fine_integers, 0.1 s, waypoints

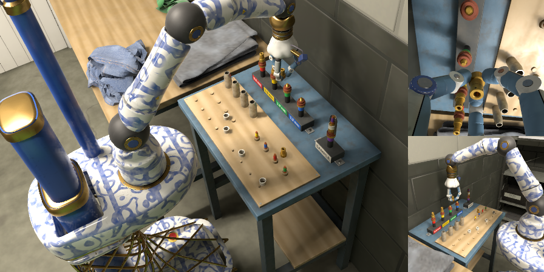R 576 47 158, -1 1 -100, -93 37 1, 16, tips 0 -15 146, 15 9 146, -14 8 146. Base. Camera 1 -877 1101, 19 65 -74, 89 -43 -14
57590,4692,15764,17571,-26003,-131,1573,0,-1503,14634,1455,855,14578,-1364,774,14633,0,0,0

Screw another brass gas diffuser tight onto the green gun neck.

59482,5145,12782,23101,-21362,-70,121,0,-1044,14424,843,517,14278,-734,326,14328,58,-14,1
